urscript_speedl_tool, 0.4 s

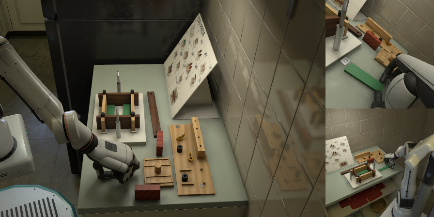R -119 952 814, 0 100 0, 99 0 15, 12, tips 25 43 154, 25 89 156, 9 64 89, -14 60 80, -31 59 73. Base. Camera 950, 2 62 78, 100 -3 0

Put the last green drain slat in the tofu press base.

speedl(in_tool([0.015, -0.030, -0.105, 0.00, 0.00, 0.00]), a=5)
rq_move(255)
set_thumb([0.000, 0.000, 0.000])
set_index([0.000, 0.000, 0.000])
set_middle([0.000, 0.000, 0.000])
set_ring([0.000, 0.000, 0.000])
set_little([0.000, 0.000, 0.000])
set_base([0.001, 0.000, 0.000])
